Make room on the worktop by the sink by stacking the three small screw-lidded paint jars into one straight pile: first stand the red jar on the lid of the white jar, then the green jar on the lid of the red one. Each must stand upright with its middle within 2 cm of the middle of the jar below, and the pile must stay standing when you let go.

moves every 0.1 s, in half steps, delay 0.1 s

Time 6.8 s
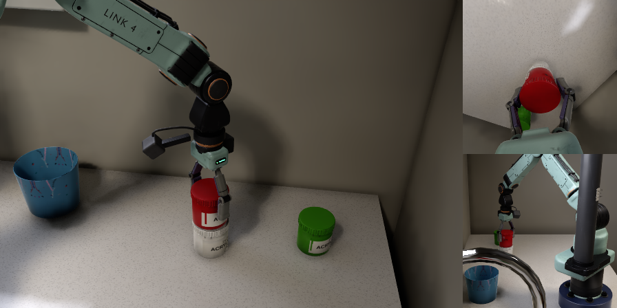C533 R493618399500600500439500579074e447524375

hold
hold
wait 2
R500472500503500497500
R507446501506500492500
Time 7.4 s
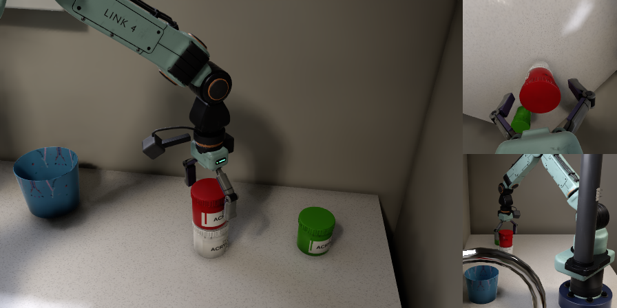C533 R493618399500600500439500579092e447524375

R533430502509500489500
R565436503509500489500
R598458505509500489500
R617484505510500487500
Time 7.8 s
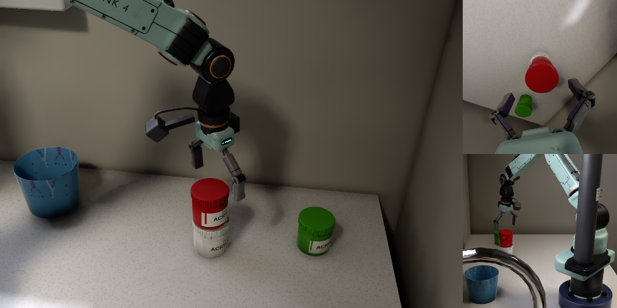C533 R498608400506600504439500579092e445520372

R626508505510500487500
R626526505510500487500
R622544504510500487500
R613558504510500487500
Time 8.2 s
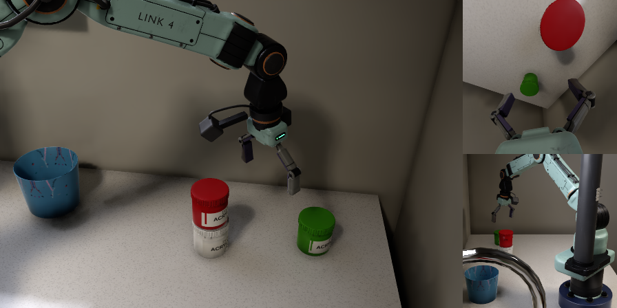C533 R522608401513599510439500579092e458537371

R586566505509500486500
R557566503509500486500
R530552502507500490500
R513532502
